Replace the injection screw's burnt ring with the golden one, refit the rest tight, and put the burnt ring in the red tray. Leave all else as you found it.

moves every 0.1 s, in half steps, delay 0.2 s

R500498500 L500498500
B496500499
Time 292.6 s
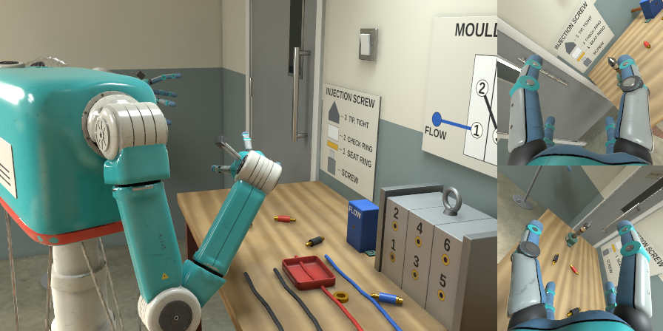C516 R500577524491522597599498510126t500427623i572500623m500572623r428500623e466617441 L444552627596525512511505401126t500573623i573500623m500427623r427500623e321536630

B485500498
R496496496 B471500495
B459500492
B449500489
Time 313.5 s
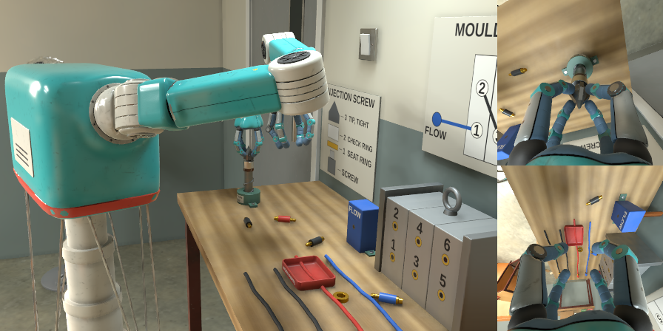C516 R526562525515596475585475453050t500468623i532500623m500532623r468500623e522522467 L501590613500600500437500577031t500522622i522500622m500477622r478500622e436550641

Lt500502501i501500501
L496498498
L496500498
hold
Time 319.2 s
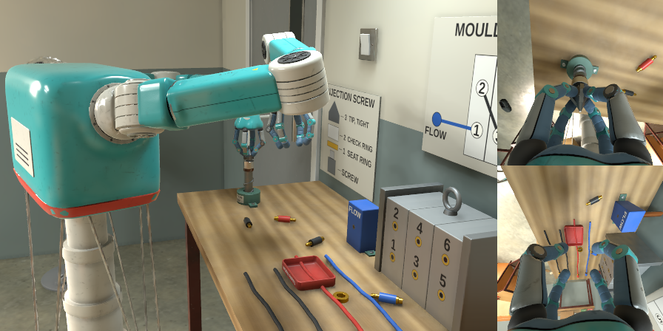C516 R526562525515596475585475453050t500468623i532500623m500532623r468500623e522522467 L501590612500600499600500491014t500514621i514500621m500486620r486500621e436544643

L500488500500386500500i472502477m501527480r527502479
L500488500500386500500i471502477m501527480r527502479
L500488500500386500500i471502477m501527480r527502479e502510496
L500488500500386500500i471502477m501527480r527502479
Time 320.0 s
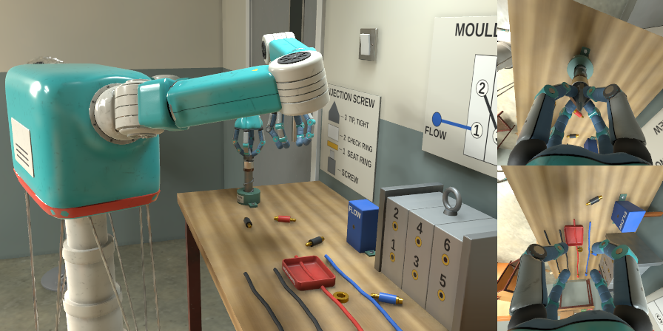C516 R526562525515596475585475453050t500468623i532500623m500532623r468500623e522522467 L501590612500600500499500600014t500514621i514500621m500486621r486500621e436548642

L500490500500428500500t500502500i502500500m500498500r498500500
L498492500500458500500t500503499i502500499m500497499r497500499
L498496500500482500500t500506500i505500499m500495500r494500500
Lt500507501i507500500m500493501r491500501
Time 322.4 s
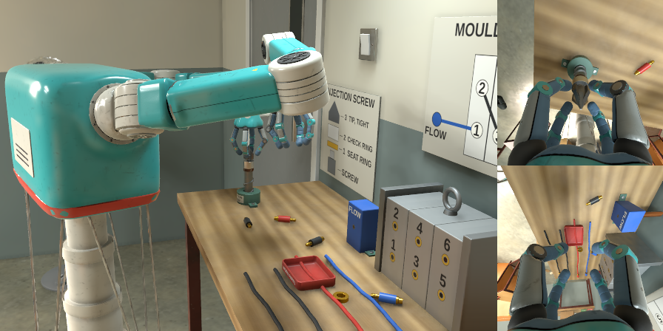C516 R525562525515596475585475453050t500468623i532500623m500532623r468500623e522522467 L501589613500600500590500456038t500526623i525500623m500474623r474500623e436542643

L498498498500612498500
L498496500502612500500
L498496500502614500500
L500498498500614500500
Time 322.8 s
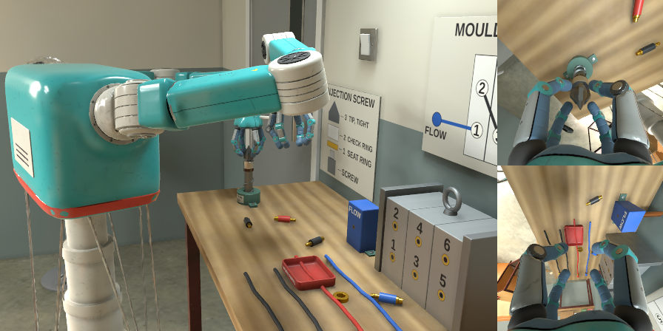C516 R525562525515596475585475453050t500468623i532500623m500532623r468500623e522522467 L501589612500600500529500404038t500526623i525500623m500474623r474500623e436541644

L500498498500612500500t500494500i493500500m500507500r506500500
L498496498500612498500t500489500i488500500m500513500r511500500
L498496500500596498500t500489500i488500500m500513500r511500500
L498496500500552500500t500495499i496500498m500505498r508500498
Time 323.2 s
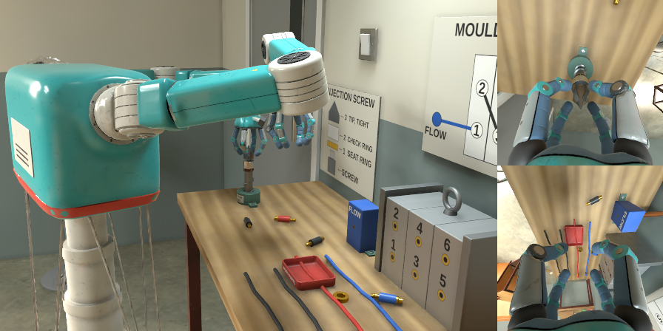C516 R526562525515596475585475453050t500468623i532500623m500532623r468500623e522522467 L501589612500600500448500414032t500523623i522500623m500477624r477500623e436540644

L498498500500516500500t500490493i483500489m500517489r517500490
Lt500482487i472500479m500527479r526500481
Lt500479485i469500475m500531475r529500477
L498494498502482500500m500529477e500506498
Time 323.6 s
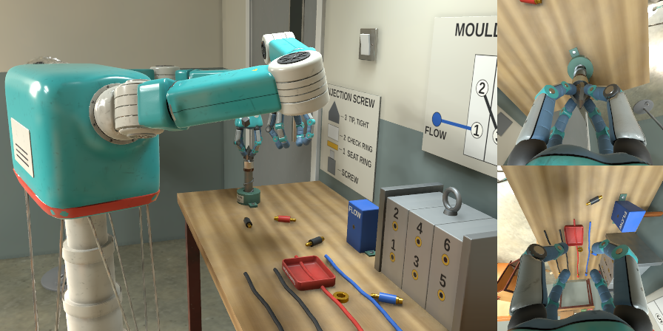C516 R526562525515596475585475453050t500468623i532500623m500532623r468500623e522522467 L501590612500600500422500437016t500515621i515500621m500486622r486500621e436540644

L500492500500440500500t500481487i471500477r527500479
L500492500500404500500
L498492500500388500500
L500492500500386500500
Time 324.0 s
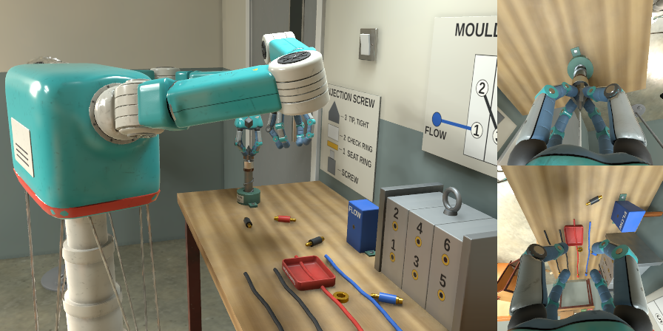C516 R526562525515596475584475453050t500468623i532500623m500532623r468500623e522522467 L501590612500600500444500417014t500514620i514500621m500487621r486500621e436541643

L500492500500388500500
L500492500500388500500
L500492500500386500500e500510498
L500492500500386500500
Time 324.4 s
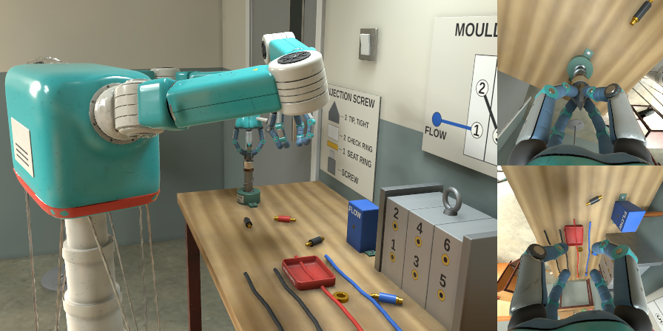C516 R525562525515596475585475453050t500468623i532500623m500532623r468500623e522522467 L501590612500600500523500403014t500514620i514500621m500486621r486500621e436541643

L500494500500388500500
L500494500500388500500
L500492500500386500500
L500492500500386500500
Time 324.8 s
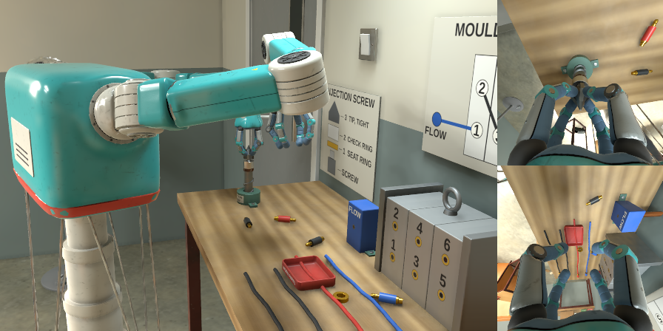C516 R525562525515596475584475453050t500468623i532500623m500532623r468500623e522522467 L501590612500600500588500452014t500514620i514500620m500486621r486500621e436543643

L500494500500386500500
L500494500500388500500
L500492500500388500500
L500492500500388500500e502512496
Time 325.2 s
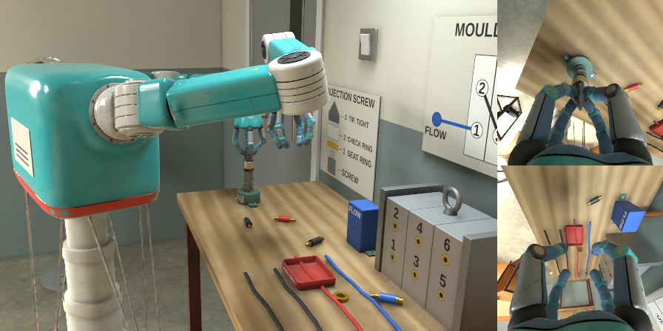C516 R525562525515596475585475453050t500468623i532500623m500532623r468500623e522522467 L501590612500600500594500533014t500514620i514500620m500486621r486500621e436544643

L500494500500386500500
L500494500500386500500
L500492500500388500500
L500492500500388500500t500488493i481500488m500519488r518500489
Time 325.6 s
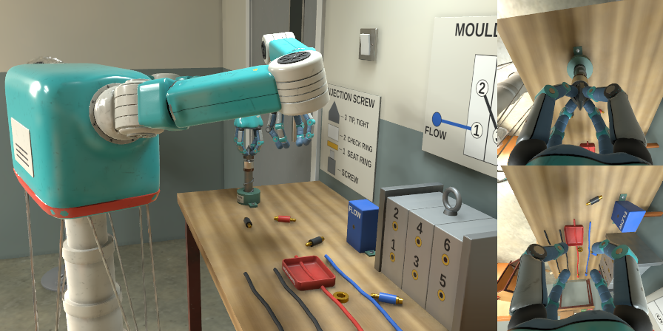C516 R525562525515596475585475453050t500468623i532500623m500532623r468500623e522522467 L501590612500600500539500592014t500514620i514500620m500486621r486500621e436547642

L500494500500386500500t500498499i496500499m500504499r503500499
L500494500498398500500t500501500i501500500m500499500r499500500
L500494500498430500500t500502500i502500500m500498500r498500500
L500496500500460500500t500503499i503500499m500497499r497500499
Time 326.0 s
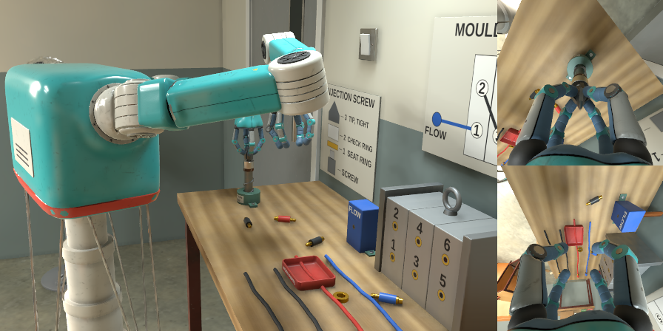C516 R525562525515596475585475453050t500468623i532500623m500532623r468500623e522522467 L501589612500600500459500591017t500515621i515500621m500485622r485500621e436548642

L498496500500482500500t500505500i505500500m500494500r494500500
Lt500506502i507500501m500492501r493500502
Lt500506502i508500501m500492501r493500502
Lt500504502i505500501m500495501
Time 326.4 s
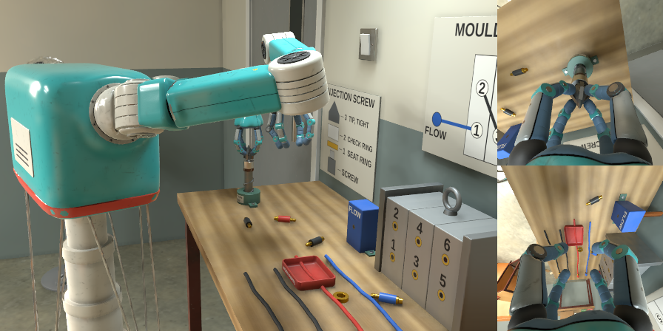C516 R526562525515596475585475453050t500468623i532500623m500532623r468500623e522522467 L501589613500600500436500577026t500520621i520500621m500481622r481500621e436548642

Lt500503501r497500501
hold
L498502498i500500501
Lr499500500
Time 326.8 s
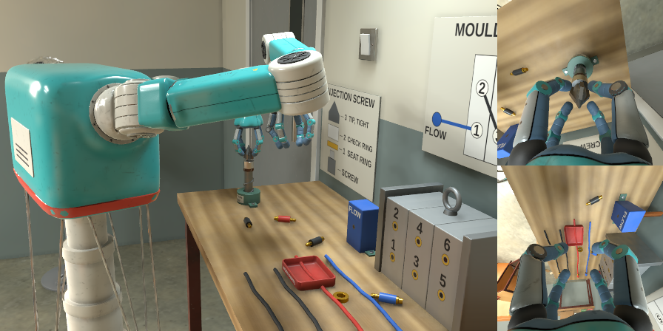C516 R525562525515596475585475453050t500468623i532500623m500532623r468500623e522522467 L501589613500600500436500577037t500525623i525500622m500475623r475500623e436548642

hold
hold
L498498498500514500500
L498498498500534500500
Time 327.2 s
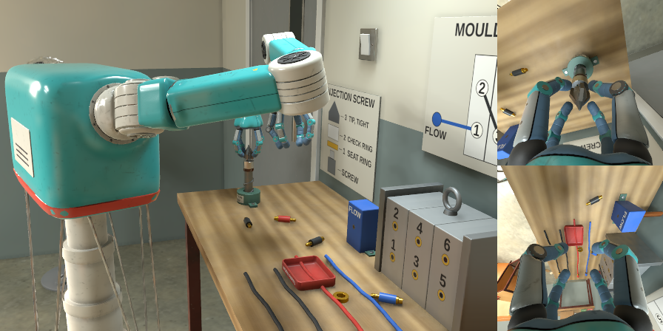C516 R526562525515596475585475453050t500468623i532500623m500532623r468500623e522522467 L501590612500600500437500577037t500525623i525500623m500475623r475500623e436549642

L500496500502566500500
L500496500502594500500e500494500
L498496498500608500500
L498498498500612500500
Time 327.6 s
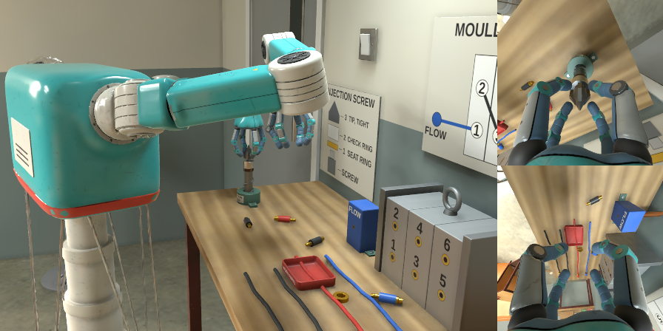C516 R526562525515596475585475453050t500468623i532500623m500532623r468500623e522522467 L501590612500600500477500597037t500525623i525500623m500475623r474500623e436547642

L498496500500614498500
L498496500500612498500
L498498498502612500500
L500498498502612500500
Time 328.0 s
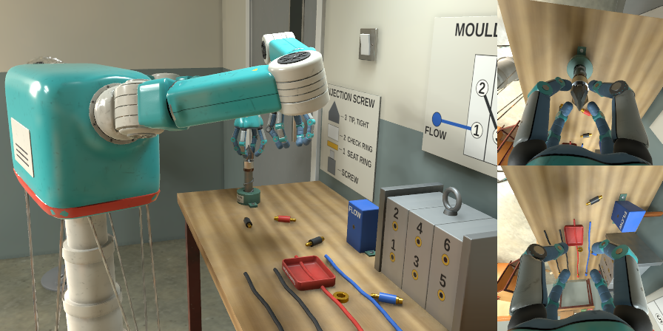C516 R525562525515596475585475453050t500468623i532500623m500532623r468500623e522522467 L501589612500600500556500583037t500525623i525500623m500475623r474500623e436545643

L500496498500614498500
L498496500500614498500e500500502
L496496500500612500500
L498498498500612500500
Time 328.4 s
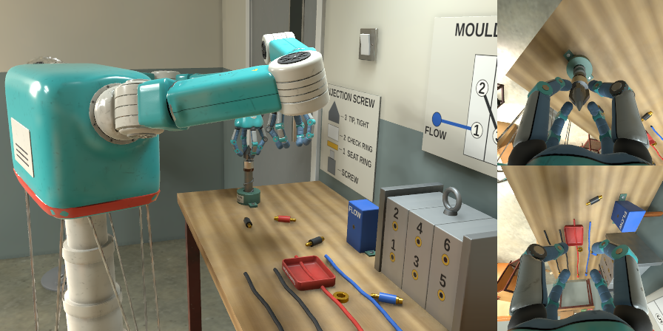C516 R526562525515596475584475453050t500468623i532500623m500532623r468500623e522522467 L501589612500600500599500513037t500525623i525500623m500475623r474500623e436544643

L500498498500612498500
L498498498500612498500
L498496500502612500500
L498496500502614500500
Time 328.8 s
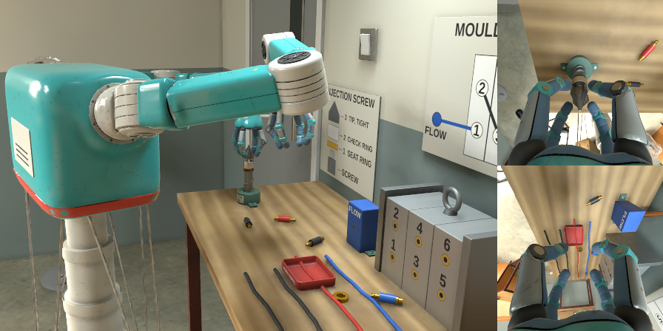C516 R526562525515596475585475453050t500468623i532500623m500532623r468500623e522522467 L501590612500600500577500436037t500525623i525500623m500475623r474500623e436542643

L498496498500614500500
L498498498500612500500
L500498498500612498500
L500498498500612498500t500496500i495500500m500503500r504500500
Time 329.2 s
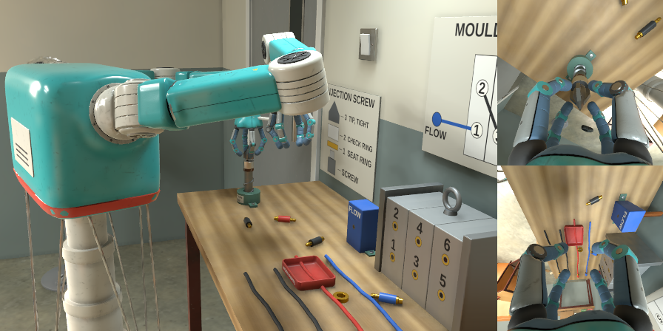C516 R525562525515596475585475453050t500468623i532500623m500532623r468500623e522522467 L501590612500600500504500400037t500525623i525500623m500475623r474500623e436541643

L498496500500612500500t500489500i487500500m500511500r512500500e500502500
L498496500502606500500t500489500i487500500
L498498500500566500500t500495500i496500499m500511500
L500498500500524500500t500492494i486500491m500512493r514500492
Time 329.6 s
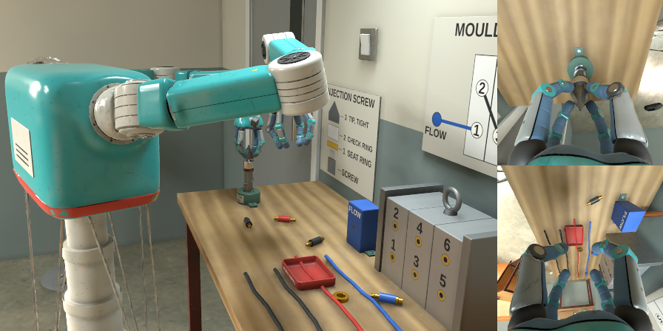C516 R525562525515596475585475453050t500468623i532500623m500532623r468500623e522522467 L501590612500600500430500429025t500519624i518500625m500481624r480500624e436540644

Lt500484489i475500482m500522484r524500483
L498496498t500477483i467500473m500529475r531500474
Lt500479486i469500476m500527479r529500477
L498494498500492500500
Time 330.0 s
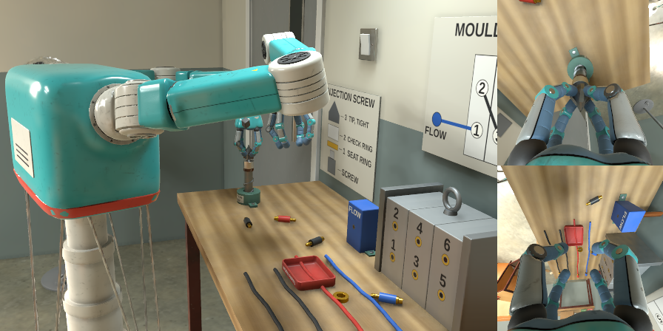C516 R526562525515596475585475453050t500468623i532500623m500532623r468500623e522522467 L501590612500600500423500437015t500514621i514500621m500486620r486500621e436540643

L498492498500454500500
L498492498500412500500
L498492498500392500500
L498492498500388500500
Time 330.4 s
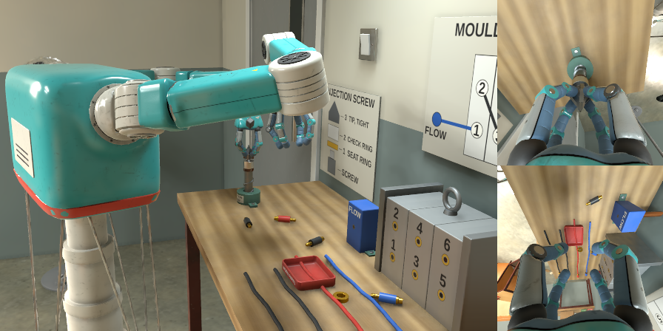C516 R526562525515596475585475453050t500468623i532500623m500532623r468500623e522522467 L501590612500600500448500415014t500514621i514500621m500487620r486500621e436541644

L498492498500388500500
L498492498500388500500e502506498
L498492498500386500500e500510498
L500492498500386500500
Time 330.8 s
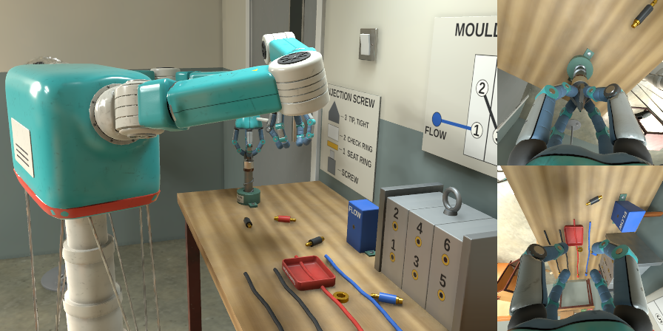C516 R526562525515596475585475453050t500468623i532500623m500532623r468500623e522522467 L501590612500600500527500404014t500514621i514500621m500487620r486500621e436541643

L500492498500388500500
L500492498500388500500
L500492498500386500500
L500492498500386500500i470501477r529501477
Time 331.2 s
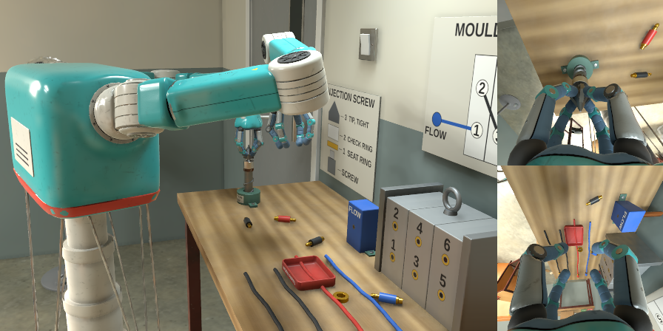C516 R526562525515596475584475453050t500468623i532500623m500532623r468500623e522522467 L501590612500600500590500455014t500514621i514500621m500486620r486500621e436543643

L500492498500388500500
L500492500500388500500
L500492500500386500500e498514498
L500492500500386500500
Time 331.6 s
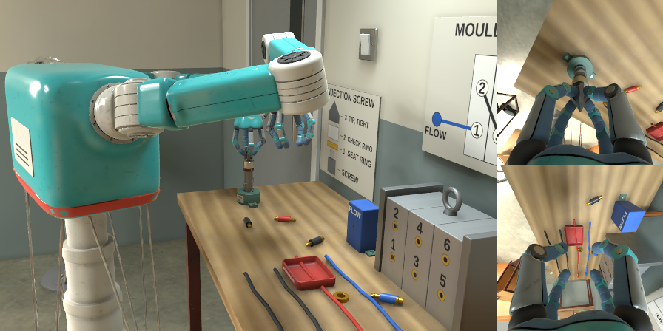C516 R526562525515596475585475453050t500468623i532500623m500532623r468500623e522522467 L501590612500600500593500536014t500514621i514500621m500486620r486500621e436544643

L500492500500388500500
L500494500500388500500
L500494500500386500500i470501477r529501477
L500492500500386500500t500485490i476501484m501521486r523501484
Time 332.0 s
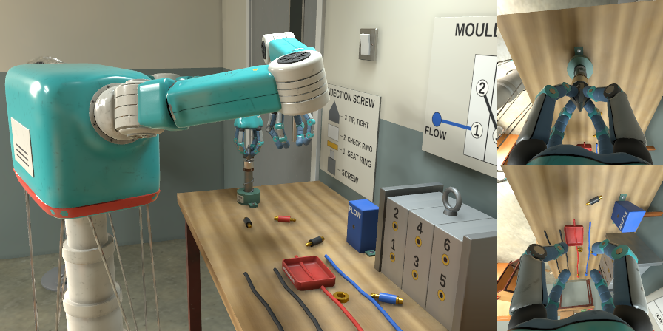C516 R525562525515596475585475453050t500468623i532500623m500532623r468500623e522522467 L501590612500600500536500593014t500514621i514500621m500486620r486500621e436546642

L500492500500386500500t500495497i491500496m500508496r509500496
L500494500500392500500t500501500i501500500m500499500r499500500
L498494500500420500500t500502500i502500500m500498500r498500500
L498494500500452500500t500503500i502500500m500497500r497500500
